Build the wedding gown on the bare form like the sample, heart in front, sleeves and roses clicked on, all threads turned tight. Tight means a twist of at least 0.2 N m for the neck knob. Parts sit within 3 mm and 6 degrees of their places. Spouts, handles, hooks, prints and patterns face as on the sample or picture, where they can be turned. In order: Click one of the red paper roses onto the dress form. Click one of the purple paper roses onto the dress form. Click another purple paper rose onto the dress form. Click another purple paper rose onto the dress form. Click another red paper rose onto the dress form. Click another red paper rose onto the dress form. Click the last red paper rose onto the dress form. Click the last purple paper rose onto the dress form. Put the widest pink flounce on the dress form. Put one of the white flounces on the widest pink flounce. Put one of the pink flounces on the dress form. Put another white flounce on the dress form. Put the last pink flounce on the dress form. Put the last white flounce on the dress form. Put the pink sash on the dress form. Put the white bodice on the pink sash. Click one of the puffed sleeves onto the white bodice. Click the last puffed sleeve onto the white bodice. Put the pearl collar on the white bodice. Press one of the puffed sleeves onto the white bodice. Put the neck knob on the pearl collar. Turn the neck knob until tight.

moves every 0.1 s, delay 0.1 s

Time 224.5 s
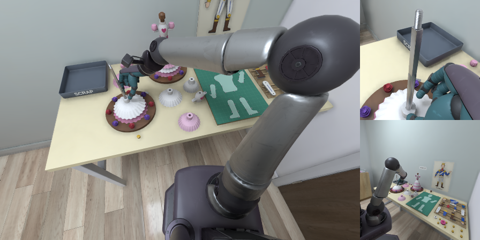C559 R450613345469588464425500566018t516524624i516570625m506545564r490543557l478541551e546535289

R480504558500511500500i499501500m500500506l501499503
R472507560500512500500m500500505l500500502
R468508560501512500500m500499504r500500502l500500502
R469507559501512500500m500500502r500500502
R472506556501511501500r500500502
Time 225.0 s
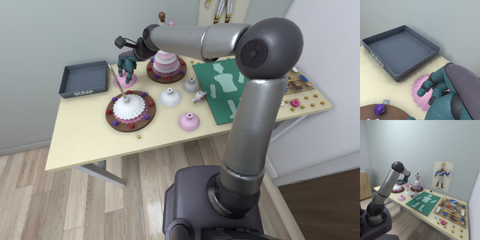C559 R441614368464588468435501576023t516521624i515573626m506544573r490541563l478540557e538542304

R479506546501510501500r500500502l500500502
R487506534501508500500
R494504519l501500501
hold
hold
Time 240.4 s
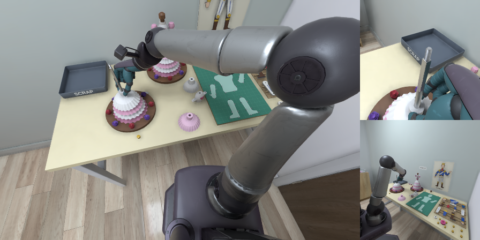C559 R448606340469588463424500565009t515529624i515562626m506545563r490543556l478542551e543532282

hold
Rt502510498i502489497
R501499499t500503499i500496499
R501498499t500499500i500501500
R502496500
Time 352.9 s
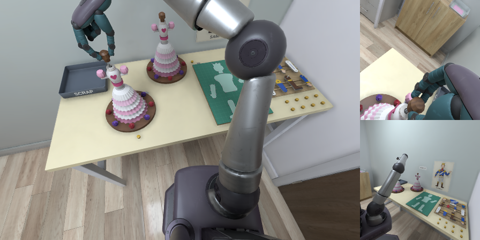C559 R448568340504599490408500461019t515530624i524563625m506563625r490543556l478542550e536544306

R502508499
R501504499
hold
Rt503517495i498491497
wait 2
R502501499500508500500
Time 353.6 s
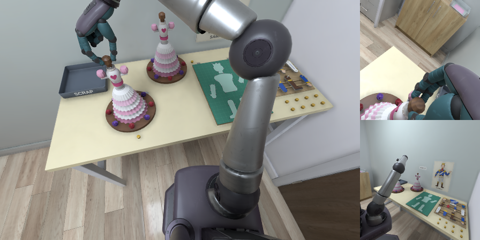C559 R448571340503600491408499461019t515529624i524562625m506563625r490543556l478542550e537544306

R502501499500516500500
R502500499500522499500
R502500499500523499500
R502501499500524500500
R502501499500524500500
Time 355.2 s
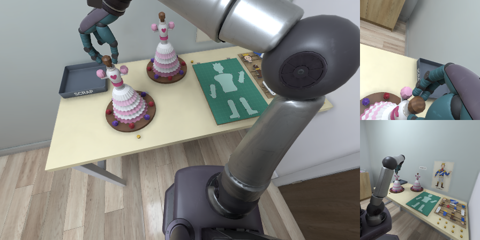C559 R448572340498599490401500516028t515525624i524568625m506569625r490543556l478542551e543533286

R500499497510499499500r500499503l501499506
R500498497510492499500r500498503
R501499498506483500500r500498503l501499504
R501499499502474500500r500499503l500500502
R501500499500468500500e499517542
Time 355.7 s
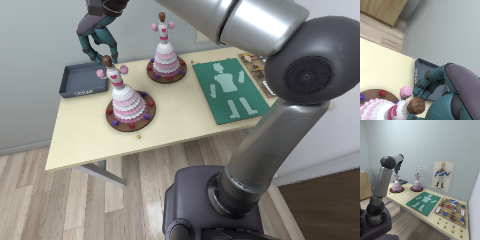C559 R448571340500600500400500508029t515525624i524569625m506569625r490539563l479539558e543533285

R501499499500465500500r500501502l500500501
R501499499500464500500t500505500i500495500m500495500
R501499499500462500500
R501500499500463500500i500495500m500495500
R501500499500473500500t500499500i500495500m500501500
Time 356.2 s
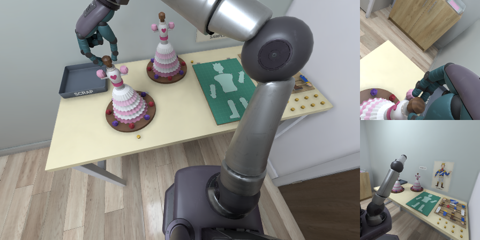C559 R448571340500600500409500459023t515528624i524566625m506565625r490540566l479539560e540541302

R501500499500485500500i500495500m500501500
Rt500506498i499498499m500497499l500500499
Rt501514497i499496498m500493498r500500497l501500497
Rt501511497i499497498m500495498
Rt501511497i499495498m500495498r500500497
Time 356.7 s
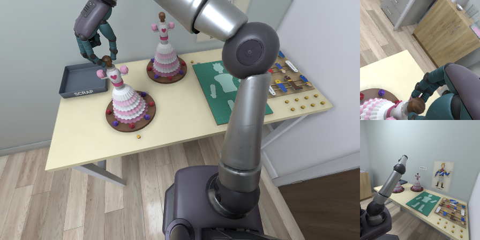C559 R448572340500600500421500438020t515529624i524564625m506564625r490540565l479539559e535546309

R500499499500505500500t501512497i499494498m500494498r500500497l501500497
R501499499500512500500
R501499499500527500500t501513497r500500497
R501499498500546500500r500500497l500500498
R501499498500560500500t501514496i499494498l500500498
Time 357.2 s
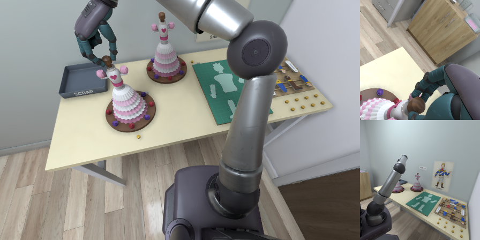C559 R448572340500600500414500449020t515529624i524564625m506564625r491540561l480539555e538544306

R501500499500568501500m500493497r500501498
R501500499501569501500t503516495i499493498m499492497r499501498l500501499
R501499500501566501500t503518495i498492498m499491497l500501499
R501499500501563501500r499501499
R501499500501561501500t503517495l500501499
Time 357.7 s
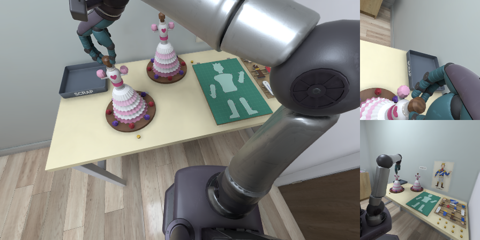C559 R448572340501600499408501539019t514530624i524563625m506564625r490541557l479540552e541530276

R501499500501560500500r500501499
R501499500500562500500
R501499500500565500500
R502499500501568500500r500502499l500501499
R502499500501570500500
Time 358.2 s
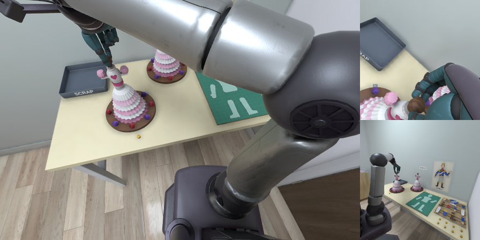C559 R448572340500600498473502596019t515530624i524564625m506564625r490542556l478541551e536530272

R502499500501564500500
R501499499501555499500t501516495m500493497
R502499499501532499500t500507498i500496499m500497499
R502499499501506499500t500499500i500501500m500501500e493504507
R502499499500477500500t500498500i500503500m500503500
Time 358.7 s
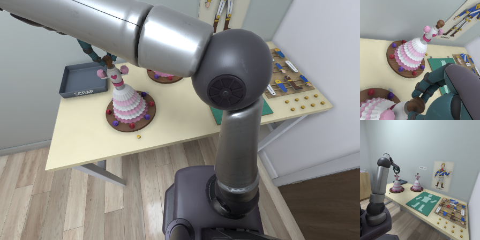C559 R448572340500600500554500584019t515529624i524563625m506564625r490543556l478542550e518536284

R502499499500453500500t500496500i500505500m500504500
R501499499500438500500i500504500m500504500
R501499498500431500500i500502500
R500499498501432501500r500499502l500499501
R500499498501435502500r500500504l501497503
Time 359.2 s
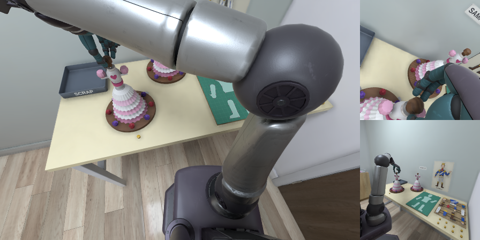C559 R448572340501600499496501600029t515525624i524569625m506568625r490543556l478542550e532531276

R500498499501438502500i500501500r500499504l500499504
R500498500501439502500r500498507l501499503
R500498500501438502500m501501500r500498505l501499506
R500498501500435502500r500500503e513510545
R500498500500431502500r500500502
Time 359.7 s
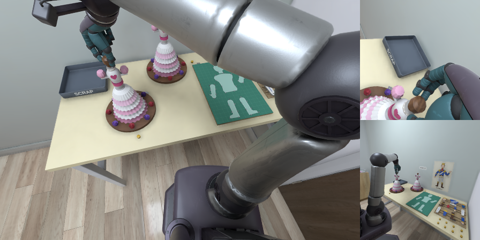C559 R448572340502600499418502558030t515524624i524569625m506569625r490541563l479539556e540530272

R501497501500429502500
R501497500500430503500t500505500i500496500m500495500r500499502
R501498500499438502500
R501500500499449502500i500495500m500495500
R501500499499467501500t500499500i500495500m500495500
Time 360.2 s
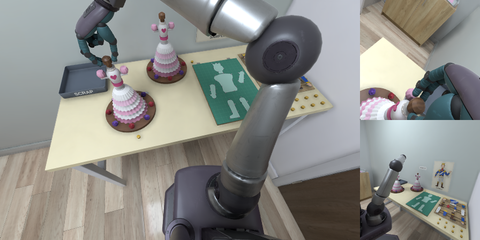C559 R448572340501600501407501464024t515527624i524567625m507566625r490540566l479539559e540540301

Ri500495500m499500500
Rt500505499i499499499m500498499
Rt500513497i499497499m500496498r500500498l500501498
Rt501518495i499495498m500493497r500500497l501500497
Ri499493498l501500497
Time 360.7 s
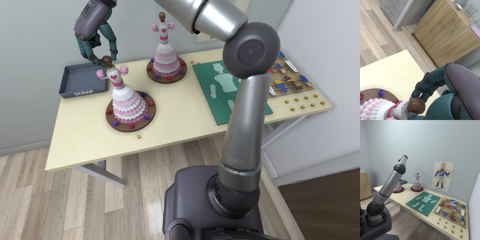C559 R448572340500600500421500439021t516528624i524564625m506564625r490540566l479539559e535546309

R501499499500504500500i499492498m499491497r500500497l501500497
R501499499500511500500r500500497
R501499499500527500500t501516495r500500497l500500498
R501499499500545500500m500492497r500500497l500500498
R501499499500552500500
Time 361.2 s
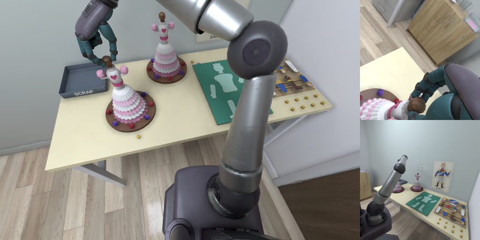C559 R448572340500600499414500449019t515530624i524563625m506564625r490540561l479539554e538544306

R501499499501545501500r500501497l500501498
R501499499501534501500t502518494m500491496
R501499500501527501500
R501499500500524500500r499501499l500501499
R501499499500523500500i498492497
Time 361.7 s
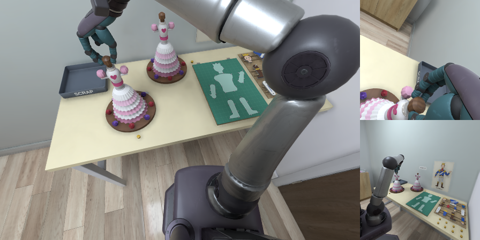C559 R448572340500600500400500507019t515530624i524563625m506564625r491541557l479540552e543533285

R501499499500530500500
R501499499500542500500t501518495r500501499l500501500
R501499499501549500500
R501498499501542500500
R501498500501532501500
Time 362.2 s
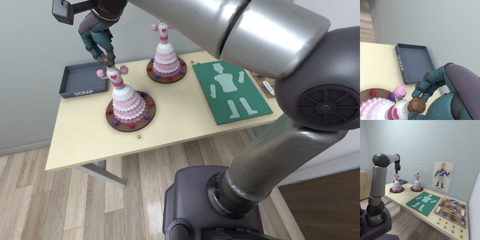C559 R448572340500600499416501555019t515530624i523563625m506564625r490542556l478542551e541530272

R501498500500524501500
R502499500500521500500
R502499500500520500500
R501499500500520500500
R501499500500524500500
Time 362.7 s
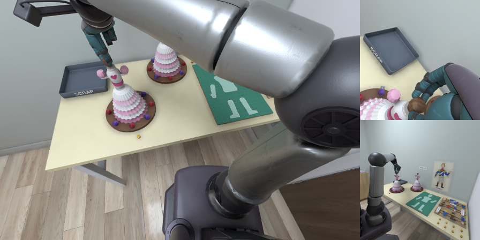C559 R448572340500600500444500583019t515530624i523563625m506564625r490542556l478542551e539529268

R501499500500537500500
R502499500500549499500
R502499500501548500500
R502499500501539500500
R502498499501530500500
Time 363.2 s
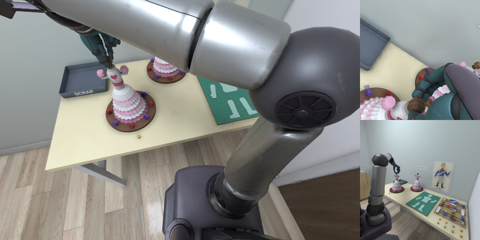C559 R448572340500600499494501600019t515530624i523563625m506564625r490542556l478542551e533531275

R502499499500525500500
R502499499500524500500
R502499499500524500500
R502499500500529500500
R502499499500531500500t501513496i499494498m500493497r500501500e469515520
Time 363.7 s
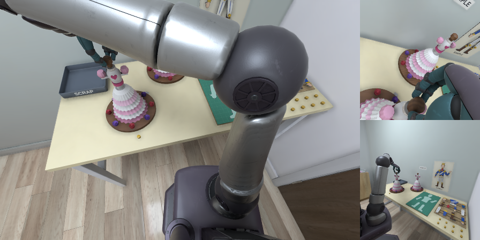C559 R448572340499600500534500594019t516530624i523563625m506564625r490542556l478542551e524533281

R502499499500518500500t500505499i500498499m500498499
R502499499499496500500t500499500i500501500m500501500r500499500
R502498499499468500500t500497500i500503500m500503500r500499500
R502499499500448500500t500496500i500504500m500504500
R501499499500435500500
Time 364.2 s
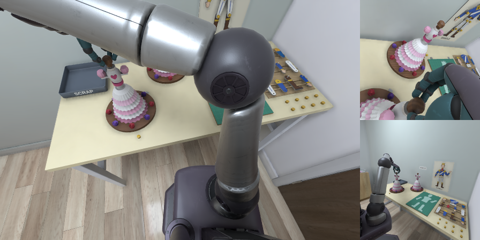C559 R448572340499600499545501589023t516527625i524565625m506565625r490542556l478542551e521535284

R500500498501430500500m500502500
R500499498501432501500m500501500r500499502l500499502
R500499498501436502500r500499504l501498503
R500498499501438502500i500501500l501498506
R500498500501438502500t499500500r500499506
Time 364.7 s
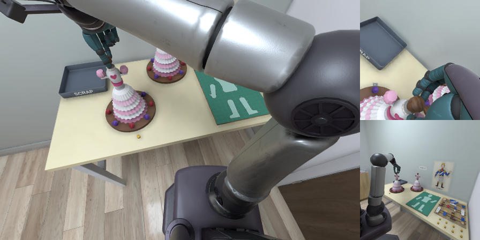C559 R448572340501600498454502589029t516524625i524568625m506569625r490541558l478541553e538529270

R500498500501437502500e513505529
R500498500501434502500r500500504l500500502
R500498500500431503500r500500502l500500502
R501497500500429503500
R501498500499432502500t500506500i500497501m500495500r500500501
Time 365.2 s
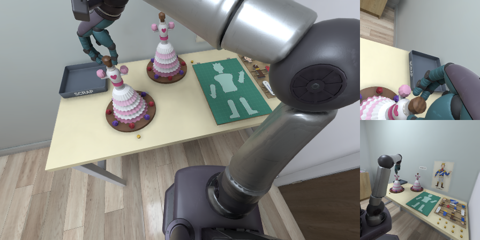C559 R448572340502600500401502516030t515524625i524569625m506569625r490540565l479539559e543532283

R501499500500440502500
R500500500499454501500t500506500i500496500m500495500
R501500499500472501500t500500499i500494500m501500500
Ri500494500m500501500
R501499499t500504499i500499499m500498499
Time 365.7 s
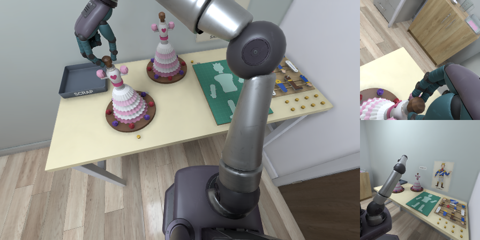C559 R448572340500600500419500441022t515528625i524565626m506565626r490540566l479539559e536546309

Rt501512497i499497498m499495498r500500499l500500499
Rt501514497m500494498r500500497l500500497
Rt501514497i499494499m500493498l501500497
R500499498500507500500t501516496i499493498m500492498r500500497
R500499498500516500500t501517495i499492498m499491497r500500497l501501498
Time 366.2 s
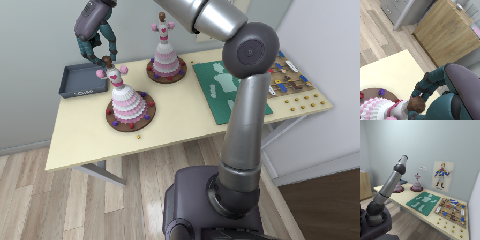C559 R448572340500600500421500438020t516530624i524564625m506565625r490540563l479540557e535547310

R501499498500533500500t501519494i498491497l500500498
R501499499500550500500r500500497l500500498
R501499499500563501500r500500497l500500498
R501499499500569501500l500501498
R501499500500568501500
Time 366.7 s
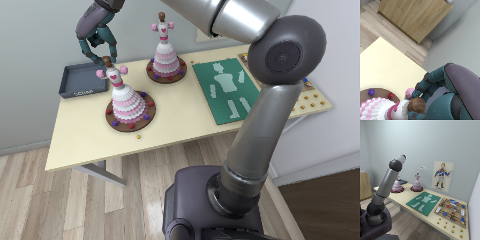C559 R448572339501600500401501485019t515530624i523563625m506564625r491540559l479540554e543537294

R501499500500565501500r499501498l500501498
R501499500501562500500
R501499500501561500500
R501499500501561500500m500491496r500502499l500501499
R502499500501563501500
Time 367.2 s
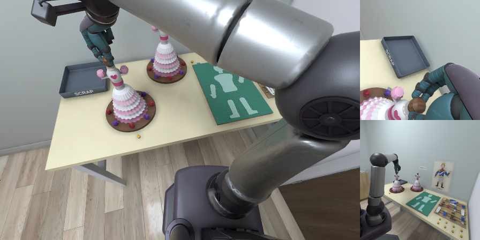C559 R448572340501600499431501572019t515530624i523563625m506564625r490541557l478541551e540529270

R502499500501565500500
R502499500501568500500
R501499500501569500500
R502499500501562500500
R502499499501549499500t500514496i499493498m500493498e455520529
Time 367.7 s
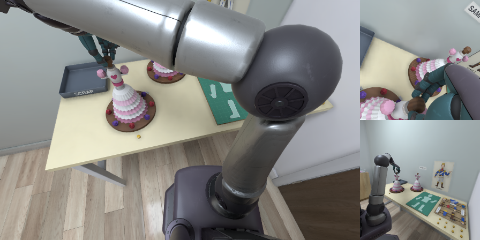C559 R448572340499600499519501598019t516530624i524564625m506564625r490542556l478542551e528532279

R502499499501524499500t500505499i500498499m500498499
R502499499500498499500t500499500i500501500m500501500
R502498499500469500500t501497500i500504500m500503500
R502499499499448500500t500496500i500505500m500505500
R502499499500435500500m500503500
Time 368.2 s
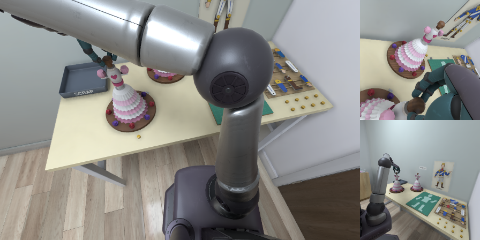C559 R448572340500600500545500589023t516527625i524565625m506565625r490542556l478542551e521535284

R501499498500430501500
R500499498501432501500r500499502l500499501
R500499498501436502500r500499504l500498504
R500499499501438502500m500501500l501498506
R500498500501439502500r500499506l500499504
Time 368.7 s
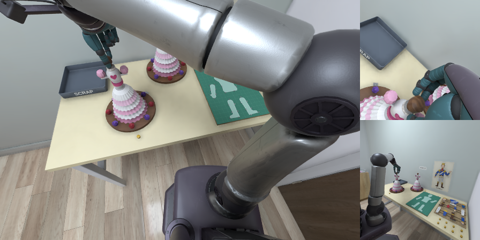C559 R448572340501600498454502589029t516525625i524569625m506569625r490541558l478541552e538529271

R500498501501437502500r500499505l500500502e513505529
R500497501501434503500r500499505l500500502
R501497500500431503500r500500502
R501497500500429503500r500500502
R501498500500431502500t499506500i500496500m500495500l501499502
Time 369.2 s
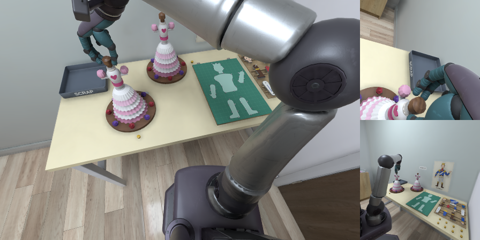C559 R448572340502600500401502516030t516525625i524569625m506569625r490540565l478540558e543533284

R501499500500440502500
R501500499499454501500t500506500i500496500m500495500
R501500499499473501500t500500499i500496500m500495500
Ri500495500m501500500
Rt500502499i499500500m500499499
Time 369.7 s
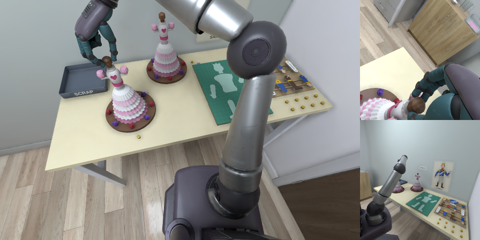C559 R448572340500600500419500441022t515528625i524565625m506565626r490540566l479539559e536546309

R501499499500499500500t500510498i499499499m500497498r500500499
Rt501516496i499496498m500493497r500500497l500500498
Ri499494498l501500497
Rr500500497
R501499499500506501500r500500497l501501497
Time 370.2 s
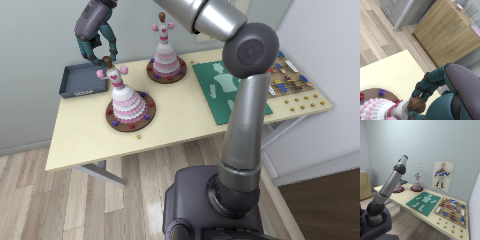C559 R448572340500600500421500439020t516530624i524564625m506564625r490540564l479539558e535547310

R501499499500515501500r500500497
R501498498501533500500r500500497l500500498
R500499498500551500500r500500497l500500498
R500499498500563500500l500500498
R501499499500569500500t501515496m499493498r500501497l500501498
